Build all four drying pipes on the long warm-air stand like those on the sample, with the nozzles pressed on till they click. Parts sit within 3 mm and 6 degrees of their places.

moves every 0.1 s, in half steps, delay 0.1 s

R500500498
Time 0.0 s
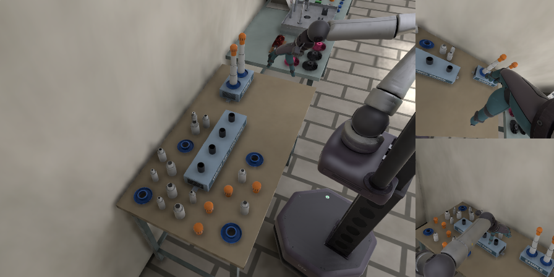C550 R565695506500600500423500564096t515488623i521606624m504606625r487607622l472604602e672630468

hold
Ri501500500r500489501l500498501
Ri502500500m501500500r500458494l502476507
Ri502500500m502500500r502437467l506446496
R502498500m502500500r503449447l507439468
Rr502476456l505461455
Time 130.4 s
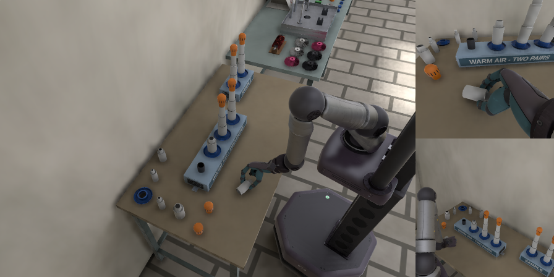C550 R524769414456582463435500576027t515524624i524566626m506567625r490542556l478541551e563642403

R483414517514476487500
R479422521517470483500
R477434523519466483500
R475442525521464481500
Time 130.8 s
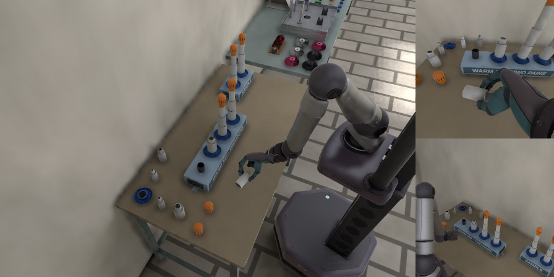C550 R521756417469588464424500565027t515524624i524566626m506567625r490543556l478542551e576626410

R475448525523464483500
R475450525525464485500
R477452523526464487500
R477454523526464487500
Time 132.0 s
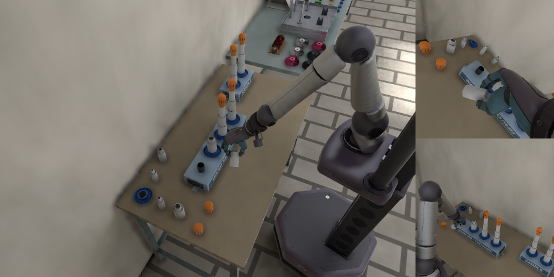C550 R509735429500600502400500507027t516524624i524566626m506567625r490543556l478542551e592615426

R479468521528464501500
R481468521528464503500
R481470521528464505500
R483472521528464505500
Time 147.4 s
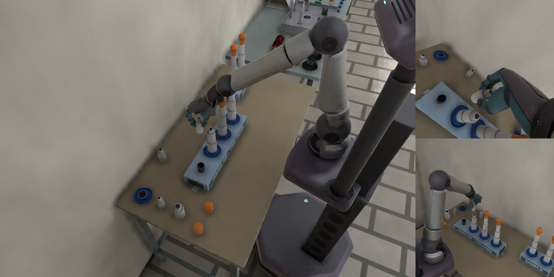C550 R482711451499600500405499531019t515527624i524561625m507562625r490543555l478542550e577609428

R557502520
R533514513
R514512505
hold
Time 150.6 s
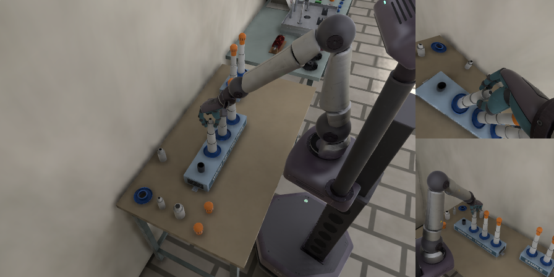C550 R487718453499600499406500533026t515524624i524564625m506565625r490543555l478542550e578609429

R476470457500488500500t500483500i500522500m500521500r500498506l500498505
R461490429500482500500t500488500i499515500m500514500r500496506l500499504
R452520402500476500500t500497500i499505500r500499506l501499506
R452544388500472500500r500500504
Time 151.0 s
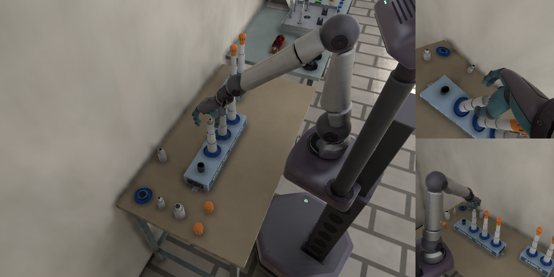C550 R482715445500600500404500527061t515508624i524584625m507584625r490540561l478540555e577609428

R461560381500470500500r500501503l501499504
R471570381500468500500r500500502l500500502
R483576381500468500500r500500502
R495580382500470502500
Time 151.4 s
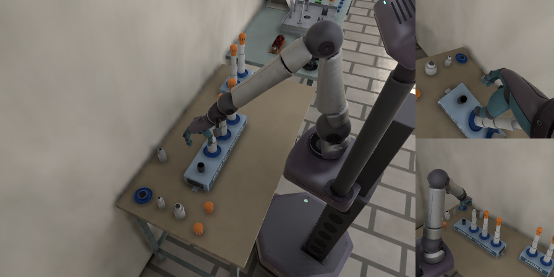C550 R475727423500600500400500507060t515509624i524585625m507584625r490540565l479539559e565612425

R506582384500472502500
R516584385500472502500
R526588389500472500500
R532588395500474500500
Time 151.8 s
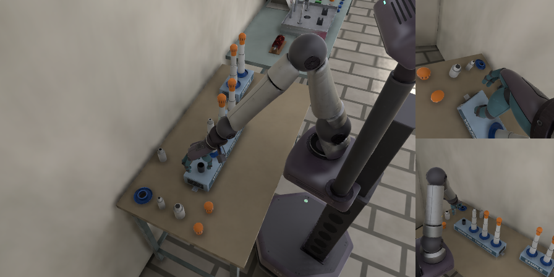C550 R476741403500600500401500490060t515509624i524585625m507584625r490541566l479539559e554618414

R534584409500478500500
R531574425500482500500
R526560447500486500500
R519546467
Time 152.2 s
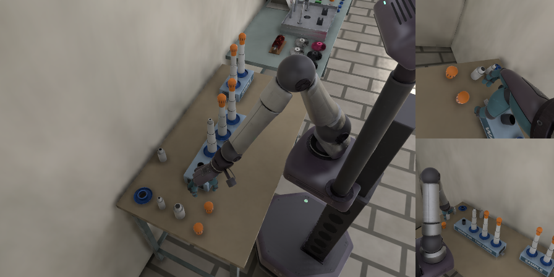C550 R481755389500600500402500478060t515509624i524585625m507584625r490541566l479539559e547624402

R511528486
hold
hold
R502498500
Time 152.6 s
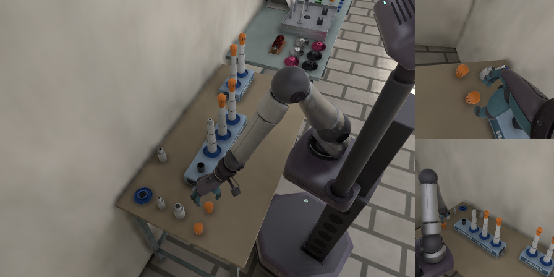C550 R482758387500600500403500477060t515509624i524585625m507584625r490541566l479539559e544626400

hold
R502502500t500506500i500495500m500495500
R502518500e485516487
R502540500i500495500m500495500e473530477
R502556500t500504500i500495500m500495500e463542471
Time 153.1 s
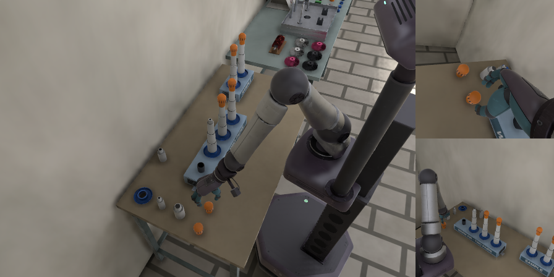C550 R482761387500600500403500477050t515514624i524580625m507580625r490541566l479539559e543628398

R502560502t500504500i500495500m500495500e459548472
R502548502i500495500m500495500e467540477
R502534502t500504500i500495500m500495500e477528483
Ri500495500m500495500e488516490
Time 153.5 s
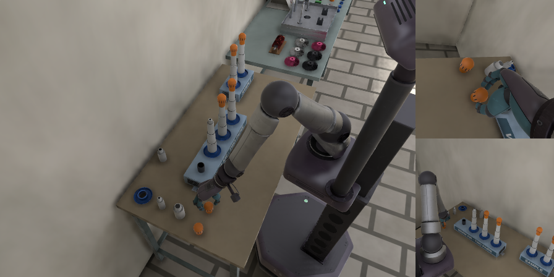C550 R482770387500600500403500476040t515518624i524574625m507573625r490541566l479539559e537635394

Rt500504500i500495500m500495500
R502500500t500504500i500495500m500495500
Rt500504500i500495500m500495500
Rt501505499i500497499m500497499
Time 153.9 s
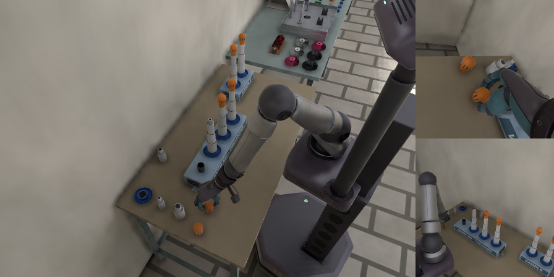C550 R482771387500600500403500477033t515521624i524568626m507568626r490541566l479539559e536636394

Rt502519496i499491498m499492497r500500498l500500498
Rt503532490i498486496m499486494r500500497
Rt504536487i498483495m499484493l501500497
R502492500t504536487i497481494m500482493r500500497
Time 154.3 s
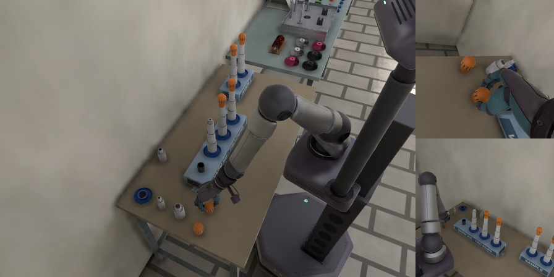C550 R482771387500600500403500477029t515523624i524568625m506568625r490541564l479539557e536636394

R502482500i497480494r500500497l501501498
R502462502l501501498
R502444506t504536486r500500497l500500498
R503422514500502500500i498481494l500500498
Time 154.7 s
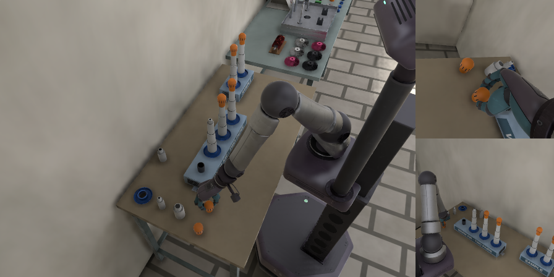C550 R482766388500600500403500477029t515523624i524567626m507567625r490541561l479540554e539632396

R503404522500504500500
R505390536500508500500r500501497l500501498
R506384550500512500500
R506384562500516500500
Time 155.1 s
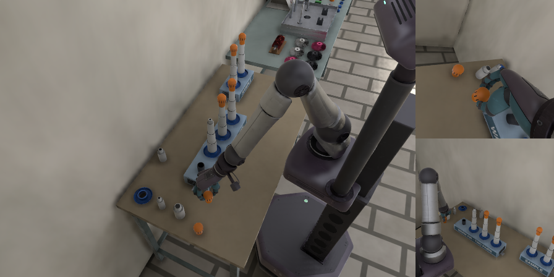C550 R482749393500600500402500481029t515523624i525567626m507568625r490541557l479541552e551620405

R509386572500518500500
R509390578500520500500m498482492r499501499l500501499
R509394584500520500500
R509398588500522500500
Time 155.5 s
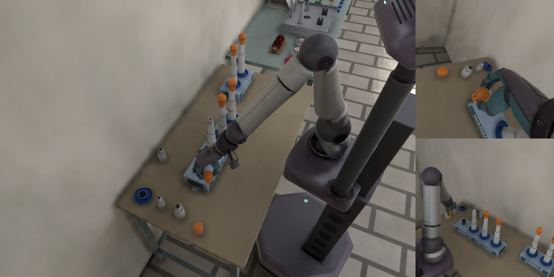C550 R484728407500600500400500493029t515523624i525567626m506567625r490542556l478542551e567611417

R508402592500522500500
R510406594500524500500
R510408598500524500500
R510412600500526498500
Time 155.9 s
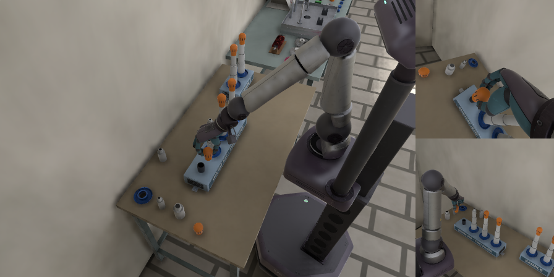C550 R485712423499600500400499507029t515524624i525567626m506567625r490542556l478542551e582608424

R510416604500526500500
R510422608500528500500
R512430612500528500500
R510446608500526500500
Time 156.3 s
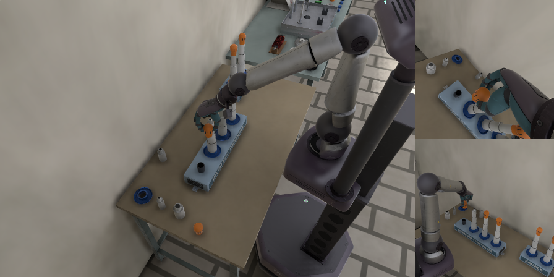C550 R486700441500600500403500524029t515524624i525567626m506567625r490542556l478542551e590607423

R512466596500524498500
R509490570502518500500
R506508546
R505514522
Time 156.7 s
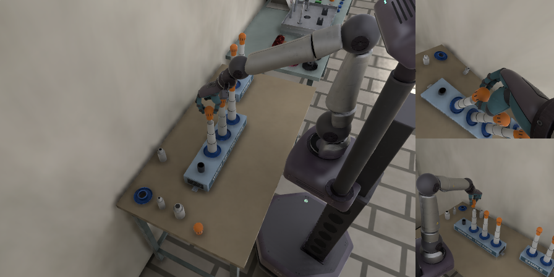C550 R487698453500600500405500533029t515524624i525567626m506567625r490542556l478542551e590607423

R502510510500502500500
R502502502
hold
hold
hold
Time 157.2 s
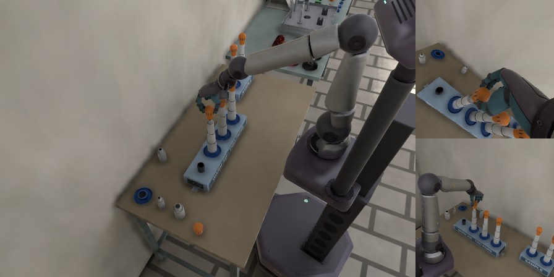C550 R487699453500600500406500533029t515524624i525567626m506567625r490542556l478542551e589607424

R504504500
R502508498498500500500t505536486i496480493r500501499
R502512498
R502512500
R504512500
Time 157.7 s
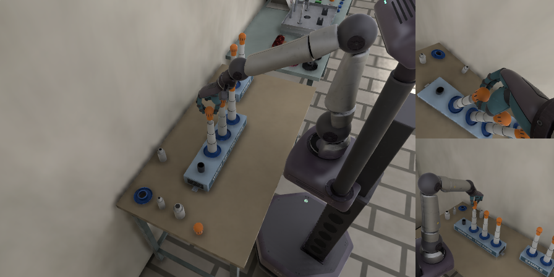C550 R487701453500600499406500533029t515523624i523568626m506567625r490543556l478542551e588607424

R504512500
R504512500
R502512500
R502512500
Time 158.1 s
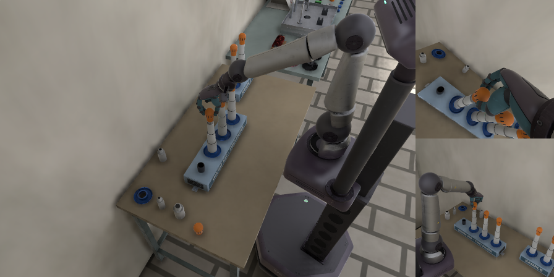C550 R487703453500600499406500533029t515523624i523568626m506567625r490543556l478542551e587607425

R502512500
R504514500
R504516502
R502518502
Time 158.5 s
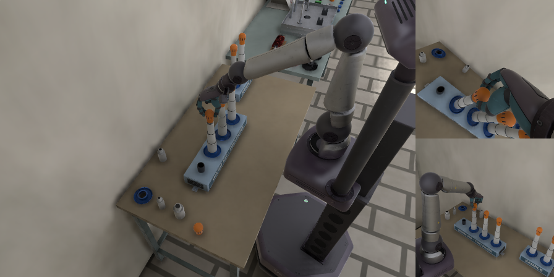C550 R487705453500600499406500533029t515523624i523568626m506567625r490543556l478542551e586607425

R504516500
R504518500
R504522500
hold
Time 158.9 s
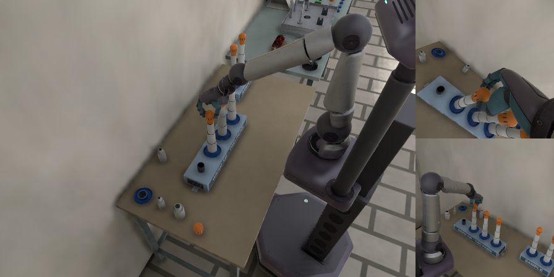C550 R487706453500600499406500533029t515523624i523567625m506567625r490543556l478542551e586607425

R502518500
hold
Rt503536486m500483493
hold
Rt503533488i498482494m500485494
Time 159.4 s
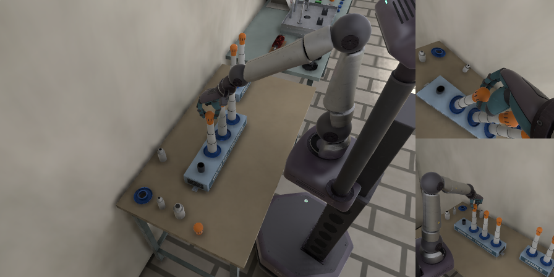C550 R487706453499600499406500533029t515523624i523567625m506567625r490543556l478542551e585607426

R504512500t501516497i499492498m500493498
R504510500t500499500i500501500m499500500
R504506500t500498500i500503500m500503500
R504500500t500496500i500505500m500505500
R502482500t500489500i500513500m500513500r500499502l500499501
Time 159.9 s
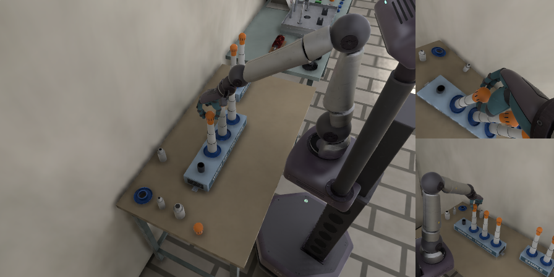C550 R487707453500600499406501533035t515520624i524570625m506570625r490543556l478542551e585607426

R502462498t500484500i500517500m500518500r500498506l501498505
R490444492500498502500t500489500i500513500m500513500r500499504l500499504
R475432483500496500500t500495500i500506500r500498504l501498504
R449452468500492500500r500499505l501498503
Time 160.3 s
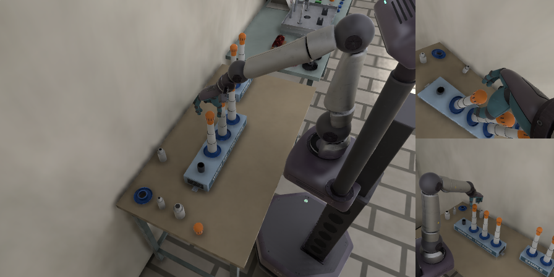C550 R485699452500600499405500533065t515506624i524586626m506586625r490541561l478540555e588607424

R422488453500488500500t500501500l501499503
R408530444500488500500r500501503
R402556440500486500500r500500502l500500501
R406570442500488500500l500500501
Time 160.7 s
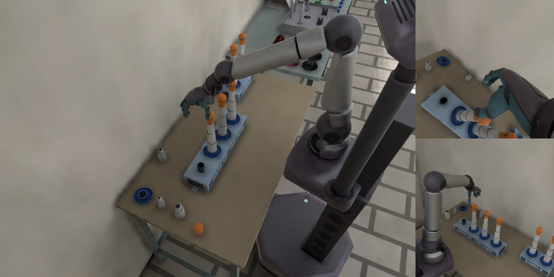C550 R471701444501600499403501526064t515507624i524587626m506586625r490540565l479539558e576609427

R410576443500488502500r500500501l500500501
R414580445500488502500
R418584447500488502500
R418586449500488502500
